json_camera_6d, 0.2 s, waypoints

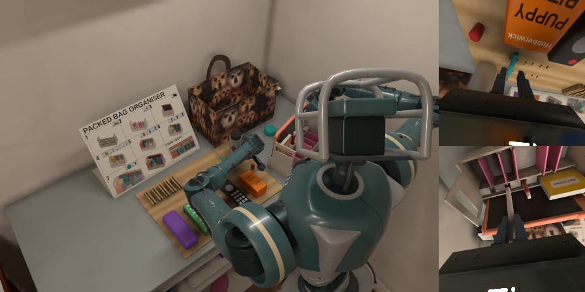R 346 -127 1401, -36 42 83, -61 57 -55, 12. L 54 63 1403, -33 33 89, -77 45 -45, 24. Base. Camera 1102, 1 -70 -72
{"right": {"position": [0.346, -0.127, 1.401], "rotation": [0.703, 0.709, -0.055, -0.613, 0.565, -0.552], "gripper": 0.012}, "left": {"position": [0.054, 0.063, 1.403], "rotation": [0.547, 0.830, -0.107, -0.771, 0.449, -0.451], "gripper": 0.024}, "base": [0.000, 0.000, 0.000]}

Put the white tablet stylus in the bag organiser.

{"right": {"position": [0.344, -0.115, 1.415], "rotation": [0.703, 0.709, -0.055, -0.613, 0.566, -0.552], "gripper": 0.000}, "left": {"position": [0.053, 0.065, 1.407], "rotation": [0.546, 0.831, -0.106, -0.772, 0.450, -0.450], "gripper": 0.024}, "base": [0.000, 0.000, 0.000]}
